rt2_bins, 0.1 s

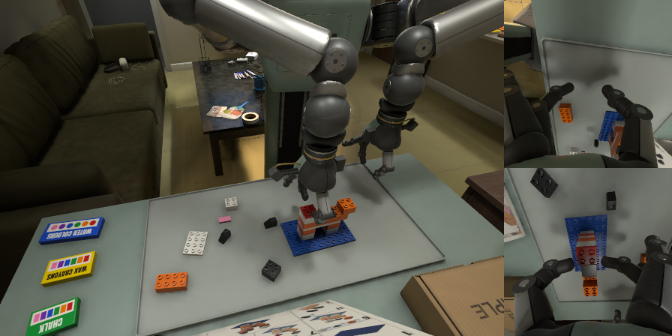R 554 -64 109, 1 0 -100, -98 -22 -1, 37, tips 0 -29 129, 23 87 140, 0 26 130, -23 87 140. L 398 138 87, -5 -2 -100, 97 23 -5, 43, tips 0 31 145, 23 -103 129, 0 -30 147, -23 -100 131. Base. Camera 936 -195 560, -76 1 -65, 4 100 -3

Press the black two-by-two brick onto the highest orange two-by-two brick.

0 128 128 132 128 128 128 172 128 128 128 128 131 126 128 128 128 128 130 126 128 128 128 128 128 128 167 128 128 128 128 128 128 128 128 128 128 128 128 128 128 128
